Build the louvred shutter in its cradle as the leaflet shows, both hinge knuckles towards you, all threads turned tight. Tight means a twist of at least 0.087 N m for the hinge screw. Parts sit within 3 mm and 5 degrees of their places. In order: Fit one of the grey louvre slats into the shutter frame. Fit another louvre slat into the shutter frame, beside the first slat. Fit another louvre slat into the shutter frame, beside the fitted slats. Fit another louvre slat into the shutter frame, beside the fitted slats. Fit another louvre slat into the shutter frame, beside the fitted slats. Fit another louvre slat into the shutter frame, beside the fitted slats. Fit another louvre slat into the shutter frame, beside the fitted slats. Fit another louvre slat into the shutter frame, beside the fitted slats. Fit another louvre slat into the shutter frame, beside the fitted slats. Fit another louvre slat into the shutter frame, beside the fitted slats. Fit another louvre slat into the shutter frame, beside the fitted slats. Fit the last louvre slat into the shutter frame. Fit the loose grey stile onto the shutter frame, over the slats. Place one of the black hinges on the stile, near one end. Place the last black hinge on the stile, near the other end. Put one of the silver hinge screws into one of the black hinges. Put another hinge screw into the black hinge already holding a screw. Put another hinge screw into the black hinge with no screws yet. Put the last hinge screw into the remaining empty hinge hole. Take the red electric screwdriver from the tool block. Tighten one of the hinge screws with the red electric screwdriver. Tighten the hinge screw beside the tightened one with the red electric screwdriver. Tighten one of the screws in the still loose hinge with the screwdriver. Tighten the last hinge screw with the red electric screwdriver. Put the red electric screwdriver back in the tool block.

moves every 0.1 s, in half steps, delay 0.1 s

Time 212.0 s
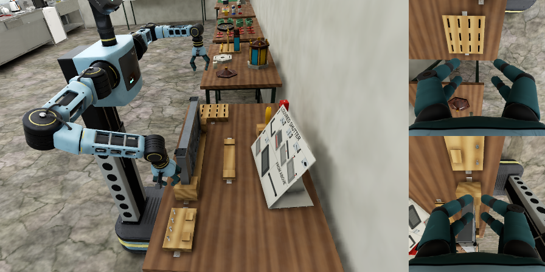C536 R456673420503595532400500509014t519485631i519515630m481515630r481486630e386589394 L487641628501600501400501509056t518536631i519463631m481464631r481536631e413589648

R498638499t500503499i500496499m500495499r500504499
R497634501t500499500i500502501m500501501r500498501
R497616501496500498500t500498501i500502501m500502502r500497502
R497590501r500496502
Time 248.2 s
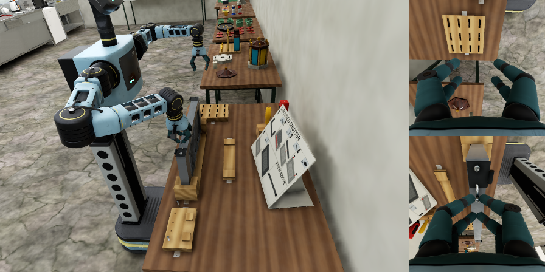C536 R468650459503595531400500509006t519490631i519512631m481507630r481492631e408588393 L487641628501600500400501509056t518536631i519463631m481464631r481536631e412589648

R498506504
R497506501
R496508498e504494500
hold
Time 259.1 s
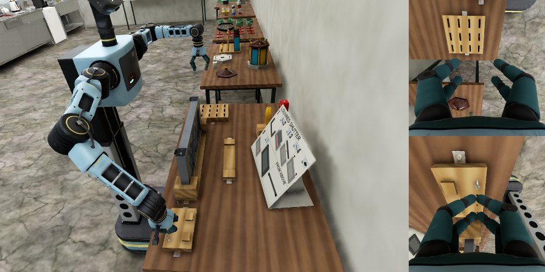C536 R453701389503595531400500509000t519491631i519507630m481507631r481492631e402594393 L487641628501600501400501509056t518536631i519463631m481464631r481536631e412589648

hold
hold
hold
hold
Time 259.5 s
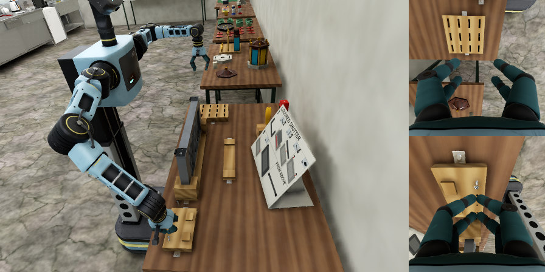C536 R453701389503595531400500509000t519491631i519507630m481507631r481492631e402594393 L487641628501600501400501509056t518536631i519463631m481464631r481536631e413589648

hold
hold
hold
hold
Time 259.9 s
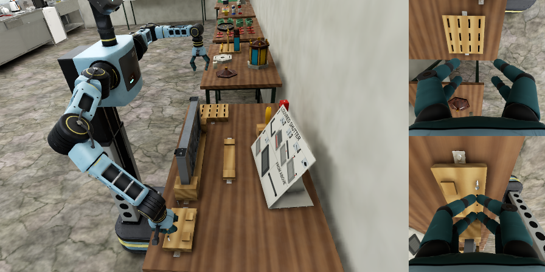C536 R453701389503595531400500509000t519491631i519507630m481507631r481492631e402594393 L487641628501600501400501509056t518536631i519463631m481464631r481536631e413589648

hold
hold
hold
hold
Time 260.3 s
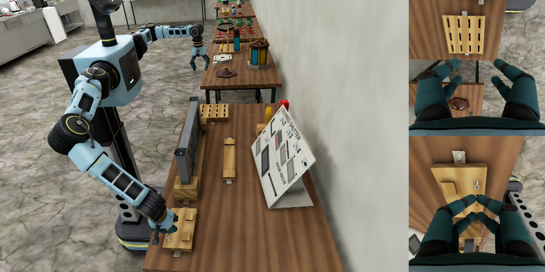C536 R453701389503595531400500509000t519491631i519507630m481507631r481492631e402594393 L487641628501600501400501509056t518536631i519463631m481464631r481536631e413589648

hold
hold
hold
hold
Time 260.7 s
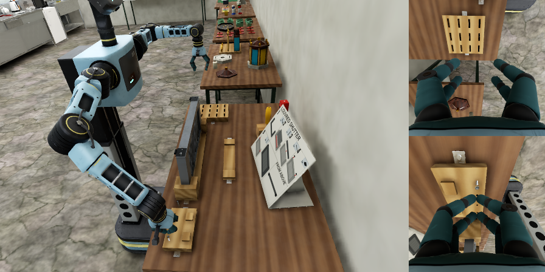C536 R453701389503595531400500509000t519491631i519507630m481507631r481492631e402594393 L487641628501600501400501509056t518536631i519463631m481464631r481536631e413589648

hold
hold
hold
hold
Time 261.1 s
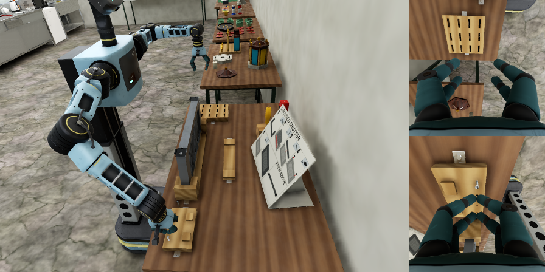C536 R453701389503595531400500509000t519491631i519507630m481507631r481492631e402594393 L487641628501600501400501509056t518536631i519463631m481464631r481536631e413589648

hold
hold
hold
hold
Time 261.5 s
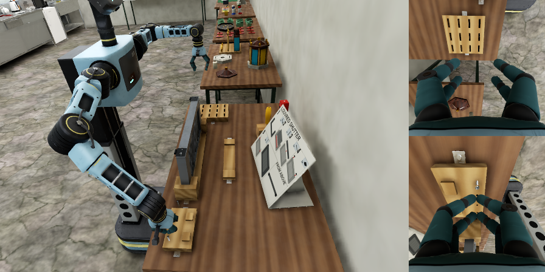C536 R453701389503595531400500509000t519491631i519507630m481507631r481492631e402594393 L487641628501600501400501509056t518536631i519463631m481464631r481536631e413589648

hold
hold
hold
hold
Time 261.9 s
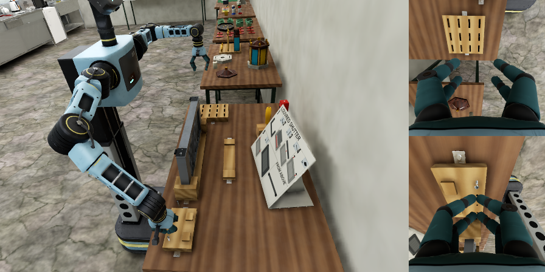C536 R453701389503595531400500509000t519491631i519507630m481507631r481492631e402594393 L487641628501600501400501509056t518536631i519463631m481464631r481536631e413589648

hold
hold
hold
hold
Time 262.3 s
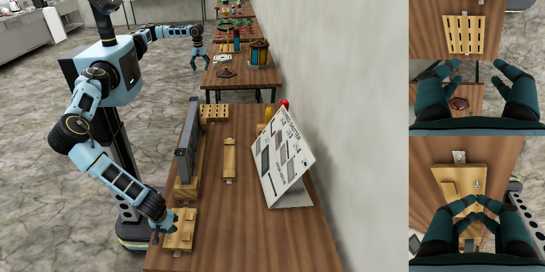C536 R453701389503595531400500509000t519491631i519507630m481507631r481492631e402594393 L487641628501600501400501509056t518536631i519463631m481464631r481536631e413589648

hold
hold
hold
R499518502
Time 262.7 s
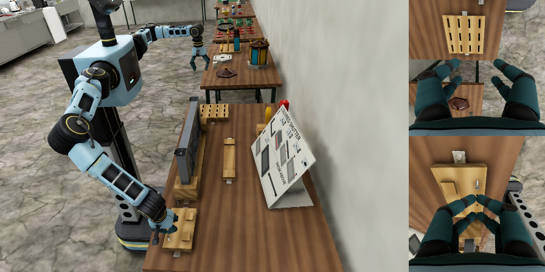C536 R453701389503595531400500509000t519491631i519507630m481507631r481492631e402594393 L487641628501600501400501509056t518536631i519463631m481464631r481536631e413589648

R499536502t500499500i500501500m500501499r500499499
R497548501t500496501i500505501m500505500r500496500
R498544499t500494500i500508500m500508500r500493500
R498528499i500507500
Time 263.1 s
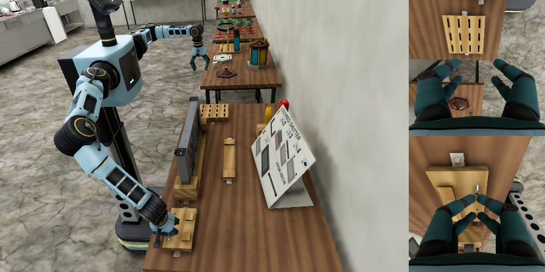C536 R453707389503595531400500509006t519488631i519511631m481511631r481489631e407597394 L487641628501600501400501509056t518536631i519463631m481464631r481536631e413589648

Rt500497500
R497502501
hold
hold
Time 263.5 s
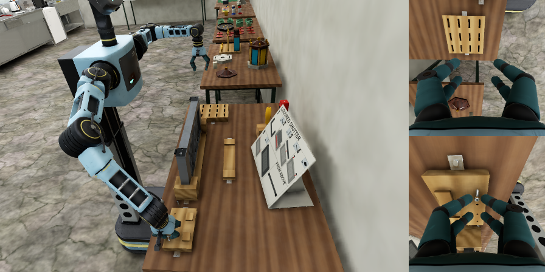C536 R453709389503595531400500509013t519485631i519515631m481515631r481485631e408598394 L487641628501600501400501509056t518536631i519463631m481464631r481536631e412589648

hold
hold
hold
hold
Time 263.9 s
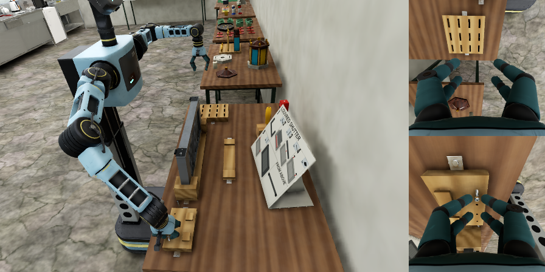C536 R453709389503595531400500509014t519485631i519515631m481515631r481485631e408598394 L487641628501600501400501509056t518536631i519463631m481464631r481536631e412589648

hold
hold
hold
R499502502t500505500i500496500m500496500r500504500
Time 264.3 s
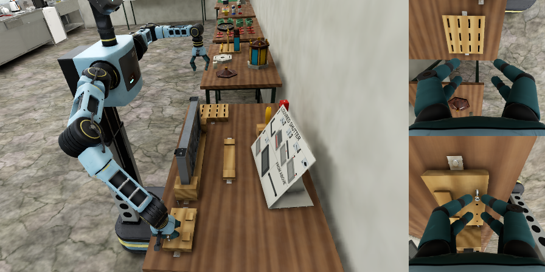C536 R453709389503595531400500509014t519485631i519515631m481515631r481485631e408598394 L487641628501600501400501509056t518536631i519463631m481464631r481536631e412589648

Rr500505500
R498502504m500496500
R497500501i500499500m500499500r500502500
hold
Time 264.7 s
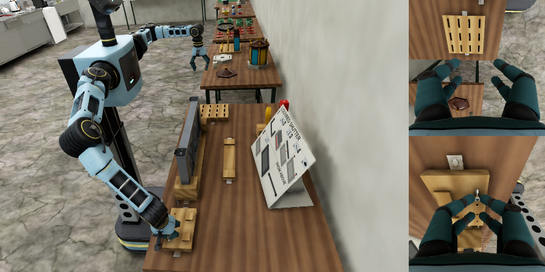C536 R453710390503595531400500509007t519489631i519512631m481511631r481489631e408598394 L487641628501600501400501509056t518536631i519463631m481464631r481536631e412589648

hold
R497496501
R497492501
R499482502
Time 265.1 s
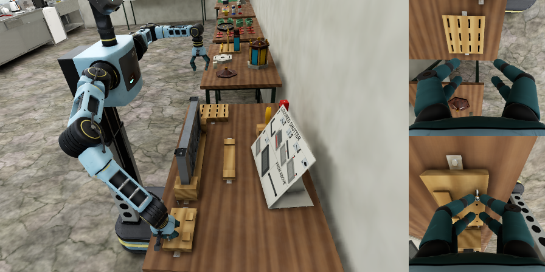C536 R453709390503595531400500509007t519489631i519512631m481511631r481490631e408598394 L487641628501600501400501509056t518536631i519463631m481464631r481536631e412589648

R500476500i500498500m500499500r500501500
R500468500
R498464499
R497464501t500502499i500498499
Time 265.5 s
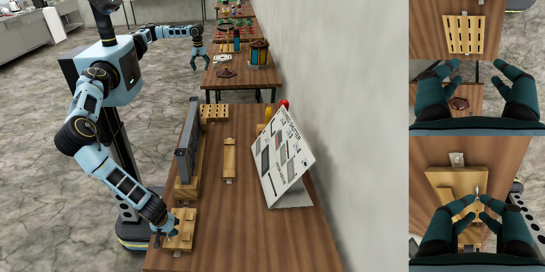C536 R453705390503595531400500509007t519489631i519512631m481511631r481490631e406596394 L487641628501600501400501509056t518536631i519463631m481464631r481536631e412589648

R497470501
hold
R500490500t500501500
hold
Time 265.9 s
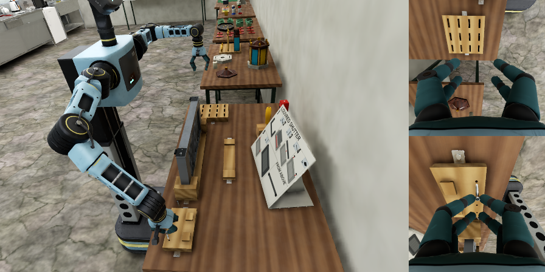C536 R453701390503595531400500509006t519490631i519512631m481511631r481491631e402594393 L487641628501600501400501509056t518536631i519463631m481464631r481536631e413589648

hold
hold
R499466506
R500432513
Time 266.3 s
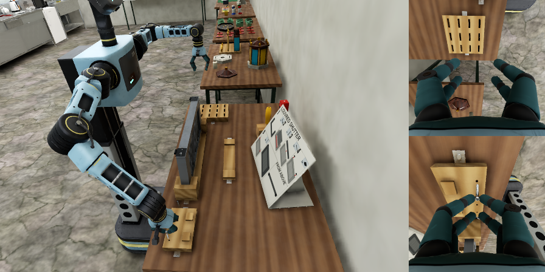C536 R453700389503595531400500509006t519490631i519512631m481511631r481491631e402594393 L487641628501600501400501509056t518536631i519463631m481464631r481536631e413589648

R505398531
R509386546
R511382561
R512382568e445486509
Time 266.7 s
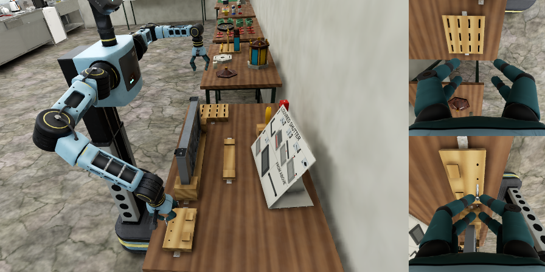C536 R454682396503595530400501509006t519490631i519512631m481511631r481491631e389588393 L487641628501600501400501509056t518536631i519463631m481464631r481536631e412589648

R513384570e455494511
R514384573
R513386575
R511390579
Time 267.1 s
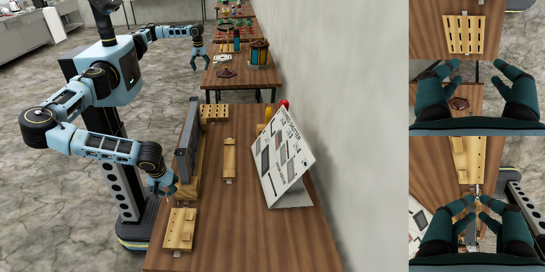C536 R457662408503595530400501509006t519490631i519512631m481511631r481491631e382587395 L487641628501600501400501509056t518536631i519463631m481464631r481536631e413589648

R513396588
R514406600
R515424612
R515440621
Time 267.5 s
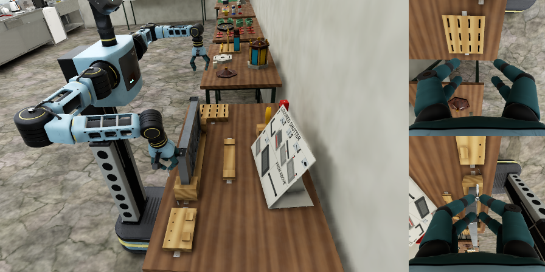C536 R460646424503595530400501509006t519490631i519512631m481511631r481491631e383586394 L487641628501600501400501509056t518536631i519463631m481464631r481536631e413589648

R514460627
R515476634
R515490636
R514496638
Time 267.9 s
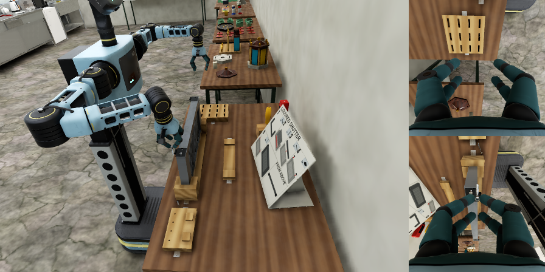C536 R463641446503596529400500509006t519490631i519512631m481511631r481491631e394586393 L487641628501600501400501509056t518536631i519463631m481464631r481536631e413589648

R514498638e611498505 Le499500502
R514500638
R515500636
R514502638
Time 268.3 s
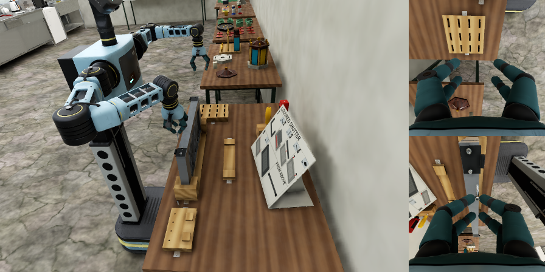C536 R465641466503595530400500509006t519490631i519512631m481511631r481491631e408586394 L487641628501600501400501509056t518536631i519463631m481464631r481536631e413589648

R514500638e639496553
R514500638e635494570
R514500638e631492583
R514500638e620494591
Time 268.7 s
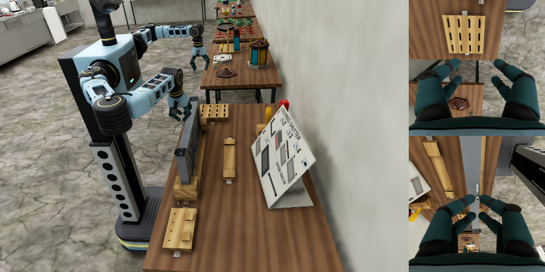C536 R468641489503595530400500509006t519490631i519512631m481511631r481491631e432586402 L487641628501600501400501509056t518536631i519463631m481464631r481536631e412589648

R514498638
R514500638
R513500635
R515500636
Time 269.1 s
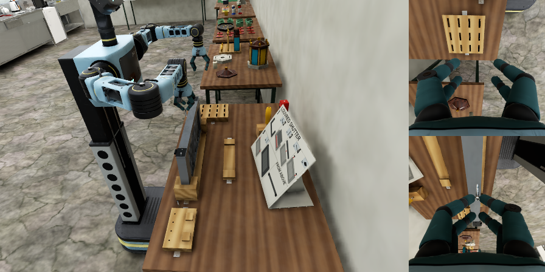C536 R471641512503595530400500509006t519490631i519512631m481511631r481491631e452585419 L487641628501600501400501509056t518536631i519463631m481464631r481536631e412590648

R513500635
R513500635
R513500635
R513500635
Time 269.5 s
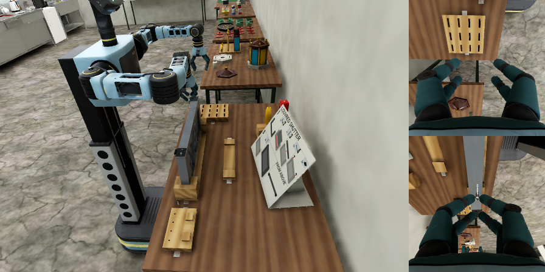C536 R474641535502595530400500509006t519490631i519512631m481511631r481491631e463585440 L487641628501600501400501509056t518536631i519463631m481464631r481536631e412590648

R513500635
R511504630
R510518605
R505530573
